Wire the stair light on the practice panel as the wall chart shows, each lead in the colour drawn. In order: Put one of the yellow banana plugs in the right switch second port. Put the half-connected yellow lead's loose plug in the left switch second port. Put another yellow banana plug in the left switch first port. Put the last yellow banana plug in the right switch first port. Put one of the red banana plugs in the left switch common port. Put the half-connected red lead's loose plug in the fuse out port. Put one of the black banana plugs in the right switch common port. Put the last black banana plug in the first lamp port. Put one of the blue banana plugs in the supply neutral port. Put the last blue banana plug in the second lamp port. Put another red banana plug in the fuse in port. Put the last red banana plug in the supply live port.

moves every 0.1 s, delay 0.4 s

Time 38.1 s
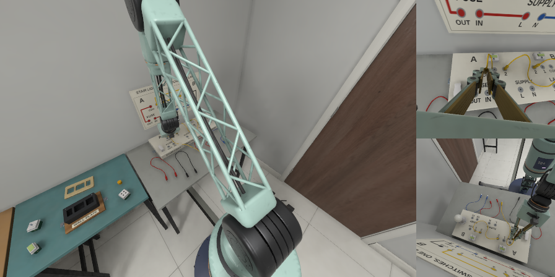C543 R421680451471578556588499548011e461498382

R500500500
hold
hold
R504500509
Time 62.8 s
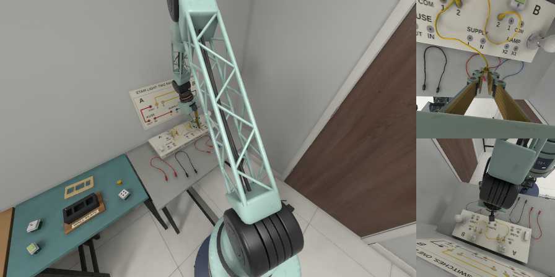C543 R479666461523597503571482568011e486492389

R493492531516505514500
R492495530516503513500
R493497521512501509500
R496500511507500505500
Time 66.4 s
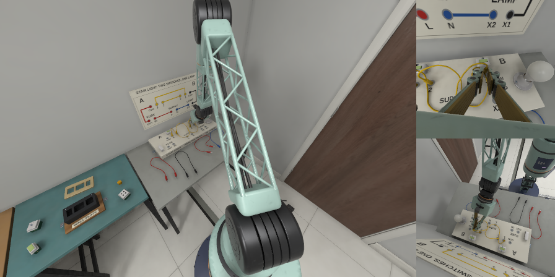C543 R468683500472573562591501541011e501510408

hold
hold
hold
R500501500
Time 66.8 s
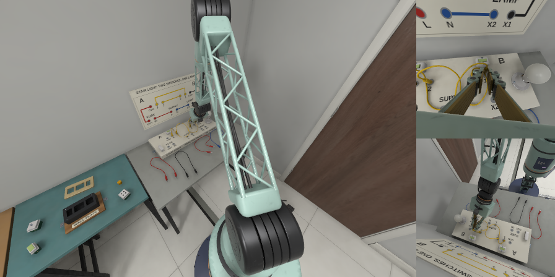C543 R469682500476578558591497541011e499507406

R500504500500500499500
R500506499
R500506499499500499500
R501506500
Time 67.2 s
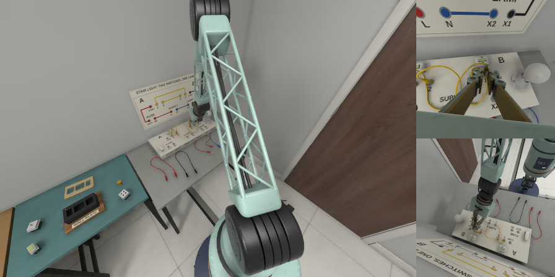C543 R468682500477578558592497540011e498507406

R500506500
R500506500
R500506500
R500506500
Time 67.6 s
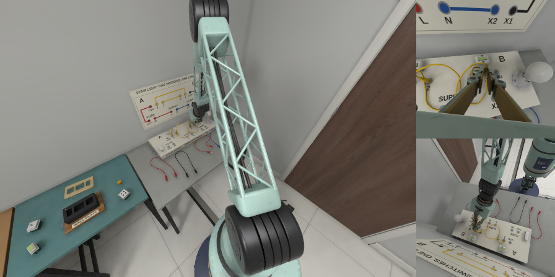C543 R468684500478579558591496540011e498509406

R500507500
R500508500
R500509500
R500509500
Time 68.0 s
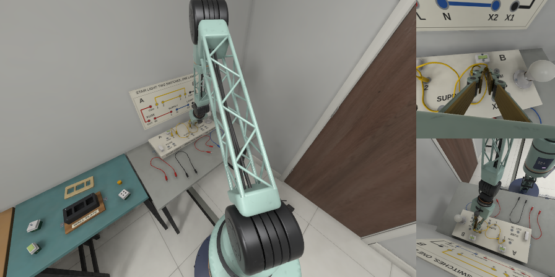C543 R469686500478578558591496540011e498510408

R500510500
R500512500
R501513499
R501515499
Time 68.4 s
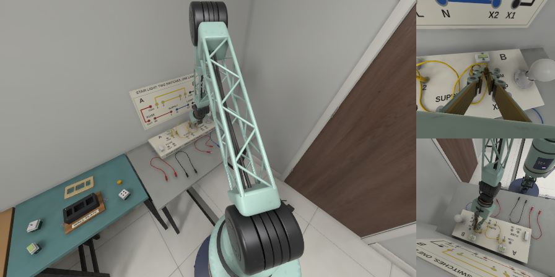C543 R468688500478578559591496540011e497512409

R500514499
R500515498
R500501501499500500500
R500498500498500499500
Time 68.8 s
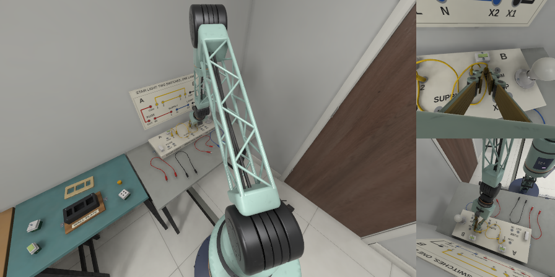C543 R469689500477577559591496540011e497513410

hold
hold
hold
hold
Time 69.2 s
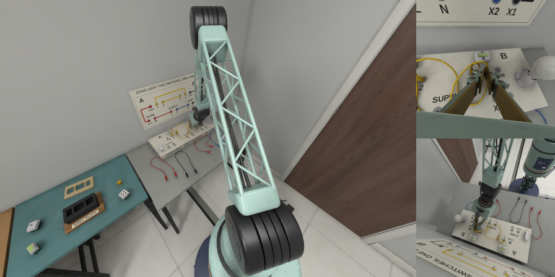C544 R469690500477577559592497540011e497514410

hold
R501498499499500500500
R501498498
R501497499
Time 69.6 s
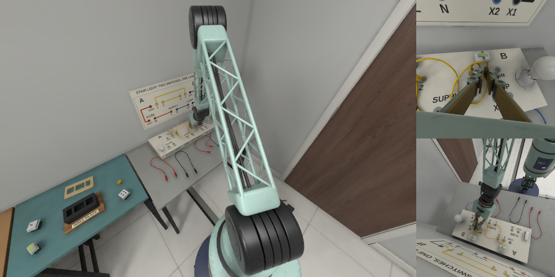C544 R468690500478577559592496540011e497514410

R500497499
hold
hold
R500500500499500500500
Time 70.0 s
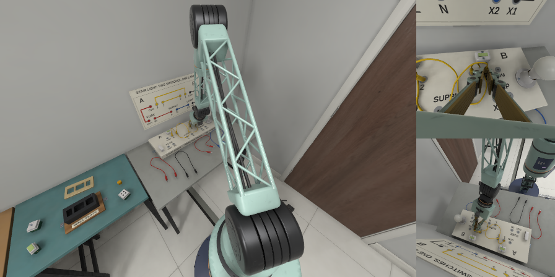C544 R469690500477578558591497540011e498514410

hold
hold
hold
R500500500500500500500
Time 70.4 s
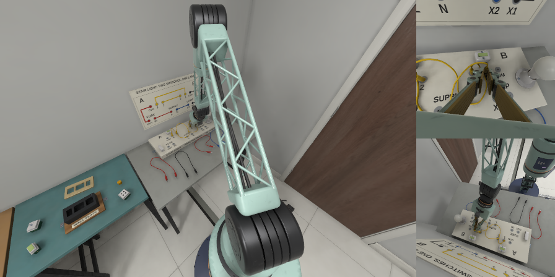C544 R469690500478579558592496540011e497514410

hold
R500500500501500500500
hold
hold
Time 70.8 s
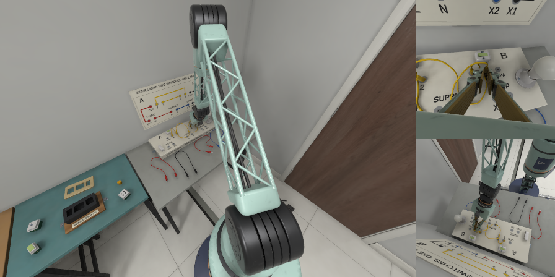C543 R469690500478578558592496540011e497514410

hold
hold
hold
hold
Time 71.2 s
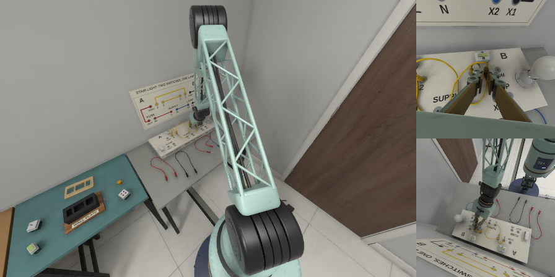C544 R469690500478577560592496540011e497514410

hold
R500500500501500500500
hold
hold
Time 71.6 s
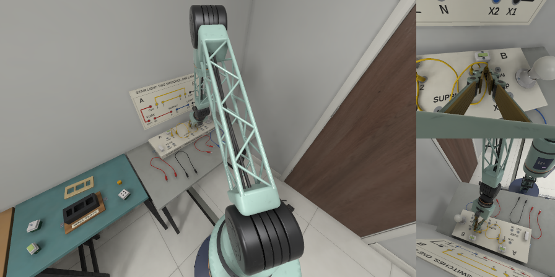C544 R469690500477577559592496540011e497514410

hold
hold
hold
hold
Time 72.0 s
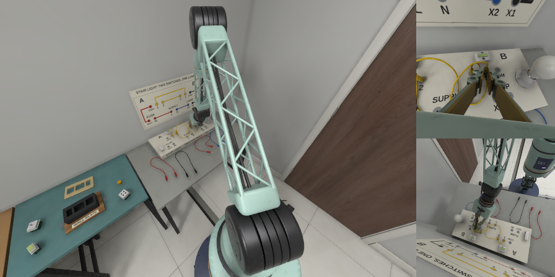C544 R469690500477576561592496539011e497515410

R500500500
R501500500499500500515
hold
hold
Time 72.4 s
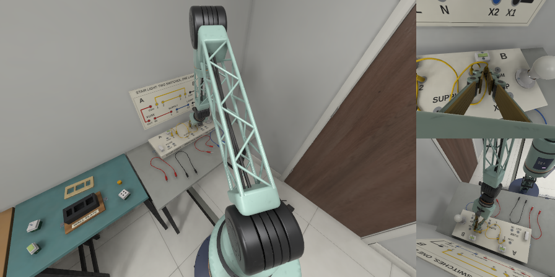C544 R469690500477576561592496540011e497514410

R499500500
R500496495498500499500
R501486484495500498500
R500476469492500496500
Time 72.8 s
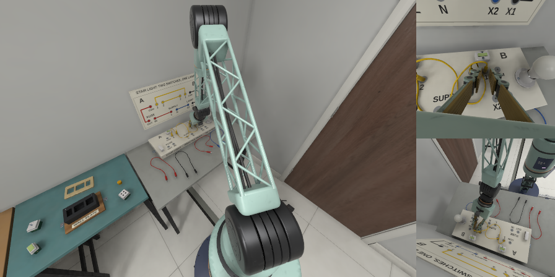C543 R469690500477577559592497540026e498514410

R496473454487500493500
R492476446483499491500
R489482445481498490500
R489487449481498490500
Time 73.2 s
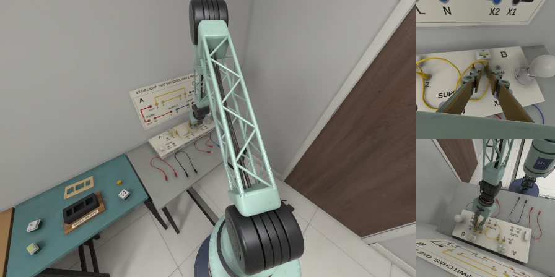C544 R469685494479581555592497540026e497507405

R486492447480498489500
R483493439479498488500
R481494435477499488500
R481496436475501489500
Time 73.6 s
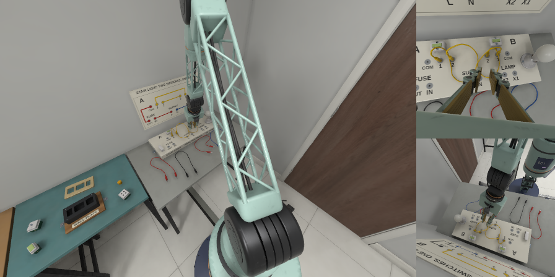C543 R465677473489593535590495543026e492493392

R480499435474502490500
R479501435473503490500
R480503435471503489500
R481506438470502489500
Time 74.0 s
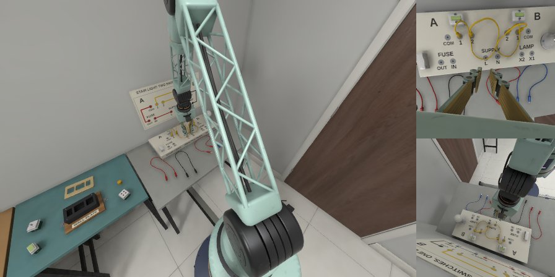C543 R459674451501599512589493545026e484490386

R481510440470502490500
R482511441470502490500
R483514444470503490500
R484517448471503490500
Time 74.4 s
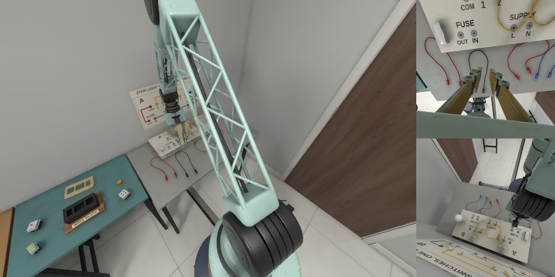C543 R451675425516596477590496544026e472495385

R488519455476501491500
R491519464482500494500
R495515475489499497500
R499511486494500499500
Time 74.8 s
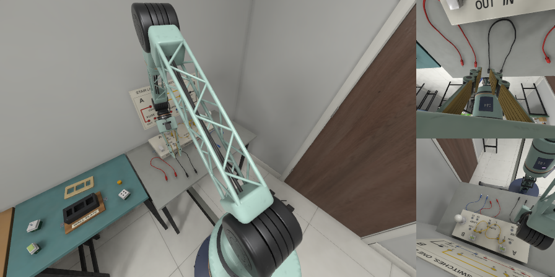C543 R444679402527577443591499543026e458513393

R500507494
R500504498499500500500
hold
R500501499
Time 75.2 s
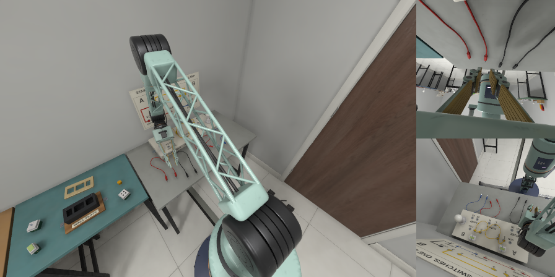C544 R441686388534561429590501544026e447532398

hold
hold
hold
R500512497501501500500
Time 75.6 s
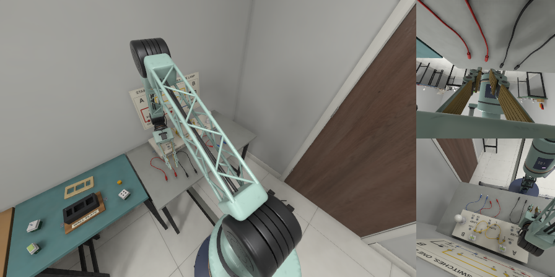C543 R441688387534560428590501544026e445535399

R501524493
R502528492501501499500
R501522495502501500500
R501517497
R500514498
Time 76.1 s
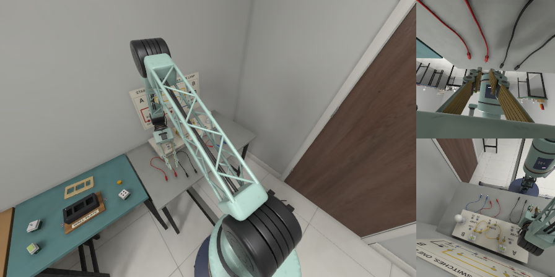C543 R441689387534561428590501543026e445536399

R500508499
R500502500501500500500
R500502500501500500490
R500502500501500500490
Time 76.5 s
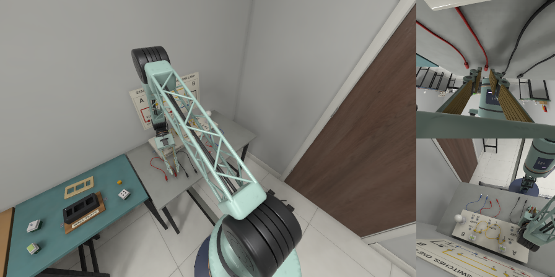C543 R441700384533561428591500542026e443543401

R500502500500500500490
R500502500500500500490
R501502500501500500484
hold
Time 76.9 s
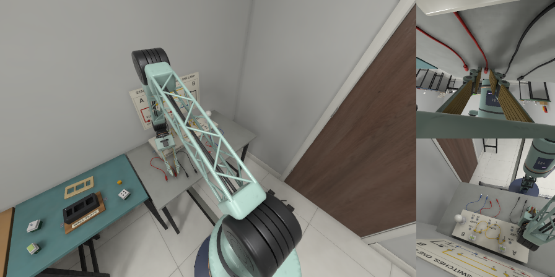C543 R441701384534561428591500542026e443543401

hold
hold
hold
hold
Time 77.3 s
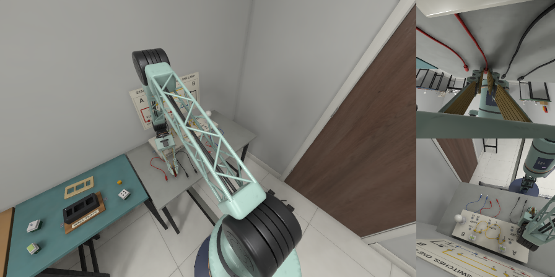C543 R441701384533561428591500542012e443543401

R497491507505498502500
R494480514510496504500
R490470520516493507500
R488470522520491509500
R487471525522489509500
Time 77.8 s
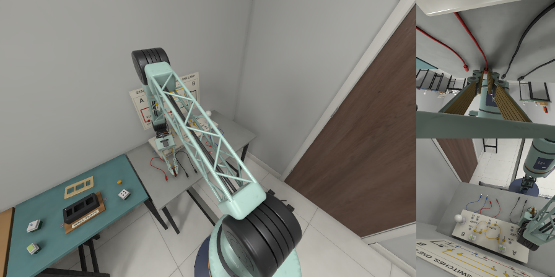C543 R441701384533562429591500542011e443543401

R486474527523489510500
R485477530523488511500
R487479531523488512500
R487481533523489513500
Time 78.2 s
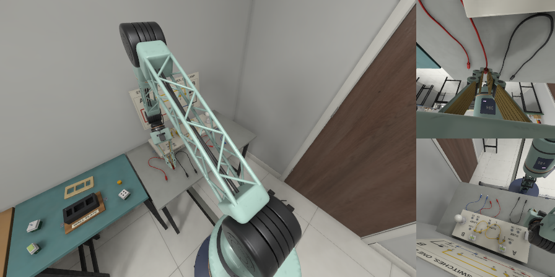C543 R436688394531582452585498552011e445517388

R487483535522490514500
R487485538521490515500
R488488540520490516500
R489490543520493519500
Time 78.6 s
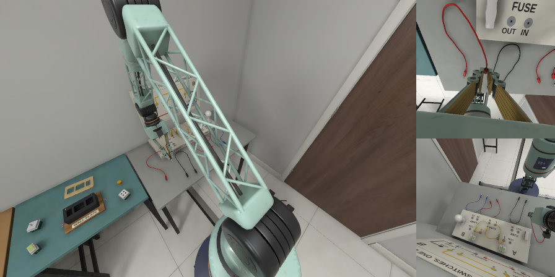C543 R432681405524595480578494563011e449501376

R490492546519496521500
R491495543516498520500
R492499538513500518500
R493502538512501518500
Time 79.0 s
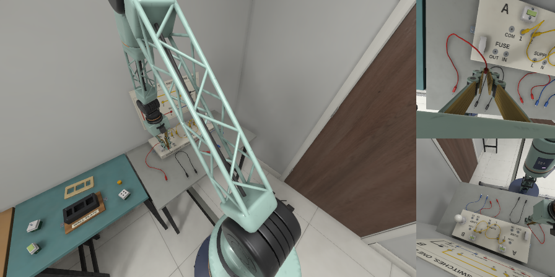C543 R426675421504599510570491571011e457488368

R493504547514499520500
R492511546514497521500
R492517539510497516500
R494519528506498509500
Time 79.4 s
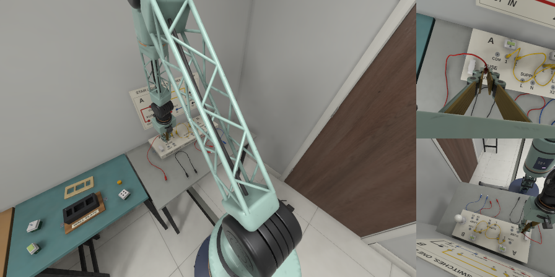C543 R422673437478593530570494571011e466486372

R496517516
R498514508
R501508502
R501504501
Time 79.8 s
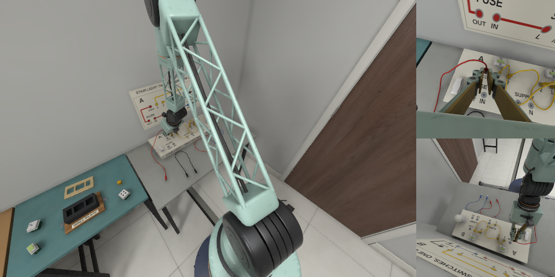C544 R419678454457580541569500573011e471496386

hold
hold
hold
hold
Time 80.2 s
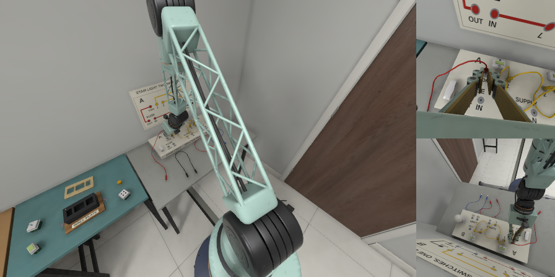C544 R418682457455579543569499573011e471502391

hold
hold
hold
hold
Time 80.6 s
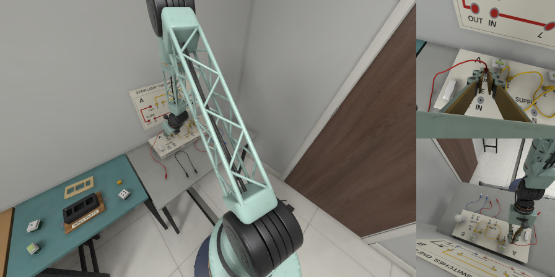C543 R418682457456579543569499573011e471502392

R500501500
R500503500500500502500
R500505501501500503500
R501506501502500503500
R501506500
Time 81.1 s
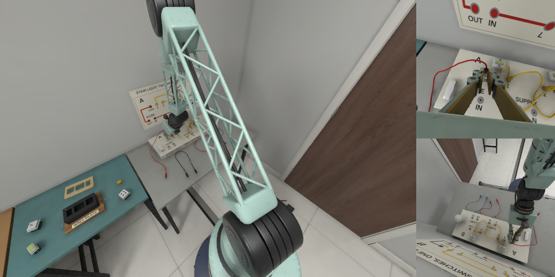C543 R418682457456579543569499573011e471502391

R501506500
R500506500
R500506500
R500506500
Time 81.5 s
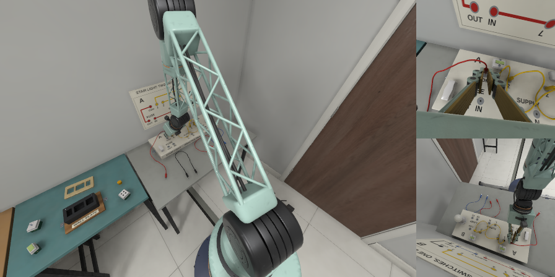C543 R418684457453577544569500573011e471505393

R500506500
R500507500
R500508500
R500508500
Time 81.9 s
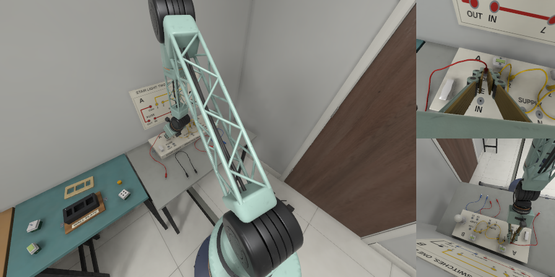C543 R418687457453577544569500573011e470507395

R500508500
R500510500
R500511499
R500511499
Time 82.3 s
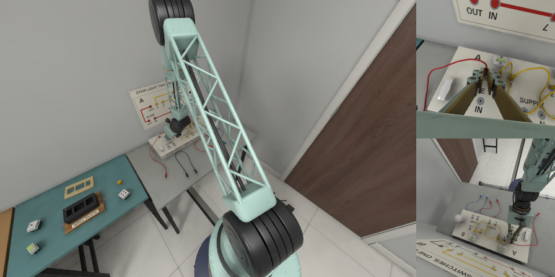C543 R418689457453576544569500573011e470509396

R500512499
R500514499
R500516499
R500501500500500500500
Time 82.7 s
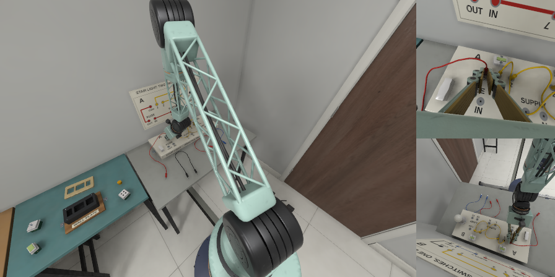C543 R418690457452575545569500573011e469511398

R500501500499500499500
hold
hold
hold
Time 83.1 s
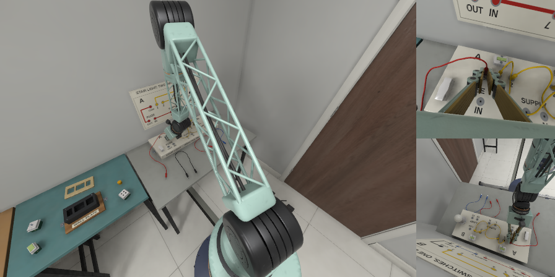C543 R418691458452575545569500573011e469512398

hold
hold
R500500499499500499500
hold
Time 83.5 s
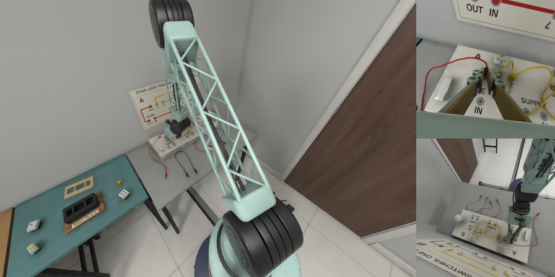C544 R418690457453575546569500573011e469511397

R500499499
hold
hold
hold
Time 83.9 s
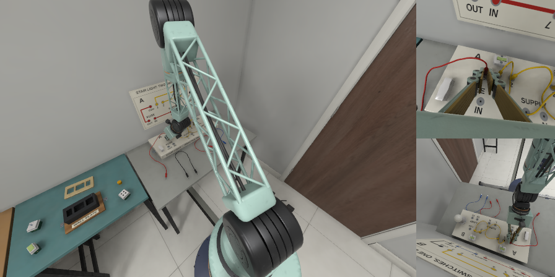C544 R418690457453576545569500573011e469511397

R500499500499500500515
hold
hold
hold
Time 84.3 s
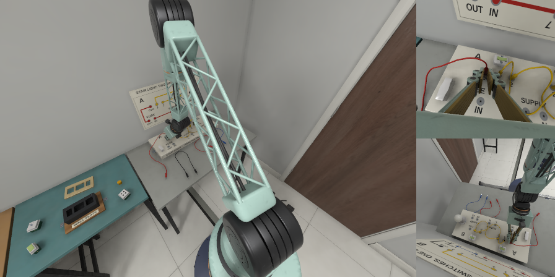C544 R418690457453576544569500573011e469510397

R501499498
R506490490498502498500
R511480481496504495500
R513474469491506490500
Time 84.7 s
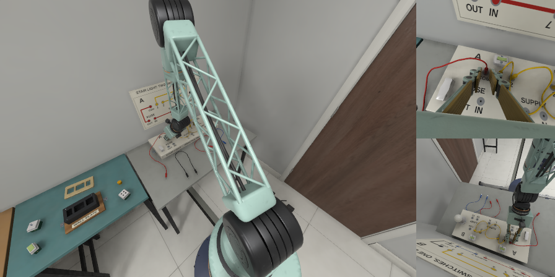C543 R418690457453577544569501573026e469510397

R511476463486508485500
R506483469488507486500
R502491481492504491500
R501499490495501495500
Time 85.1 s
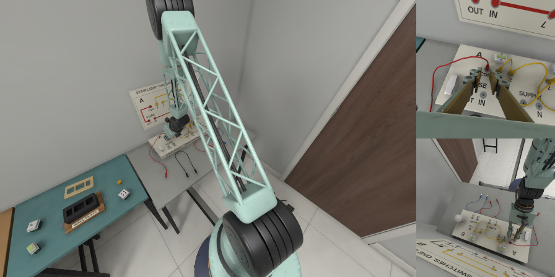C543 R421685452458580543571500570026e470505393

R501499492496500496500
R500497491496500496500
R500498493496500496500
R500498491496500496500
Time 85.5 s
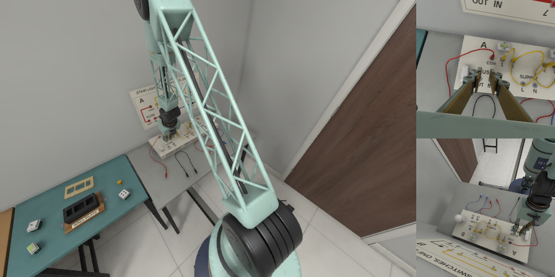C544 R424679441473590533577499564026e467492379

R500498490497499497500
R500499492497500497500
R502499495498500497500
hold
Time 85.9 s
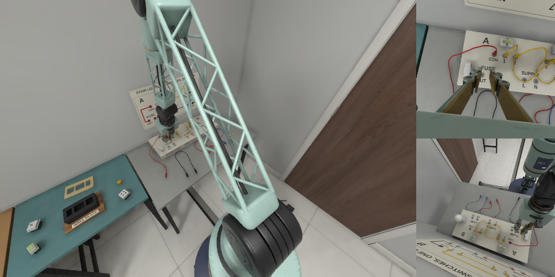C543 R424678438478593529576498565026e466490377

hold
hold
hold
R499500487498499494500
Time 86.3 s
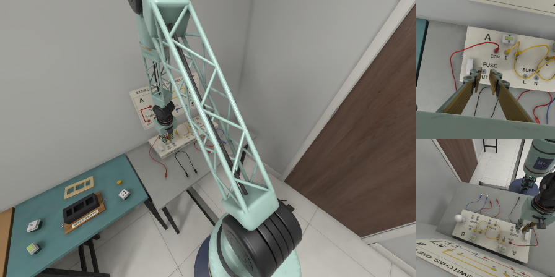C544 R424677435482595526576497565026e465489375

R499500474495499487500
R498499463492502481500
R499500459488506479500
R499501458484511480500
R499503461481515484500
